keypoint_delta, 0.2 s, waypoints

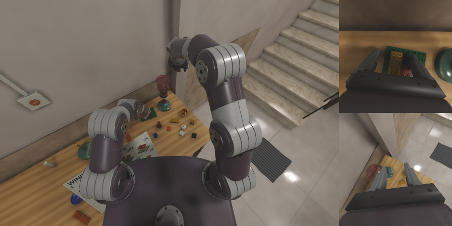R 60 490 606, 15 84 52, 97 -1 -26, 48. L -212 883 557, -23 82 52, 91 -1 42, 84. Base. Camera 913, 0 85 53, 100 0 0

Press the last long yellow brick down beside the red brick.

R500500500 L500493501 B500500500
